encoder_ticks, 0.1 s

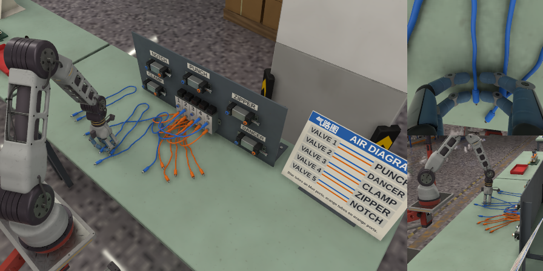R joints -28 36 122 3 27 102, 668 211 -1, -9 -2 -100, 24 -97 0, 15, tips 19 -16 130, 18 15 130, -18 15 130, -18 -16 130. Torso joints 402. Base. Camera 278 -740 1089, 50 45 -74, 65 -76 -2
1727,2454,3437,2078,2358,3207,15,19,-16,130,18,15,130,-18,15,130,-18,-16,130,402,0,0,2048

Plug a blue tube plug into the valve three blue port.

1727,2454,3437,2078,2358,3208,9,19,-12,130,18,11,130,-18,11,130,-18,-12,130,402,0,0,2048
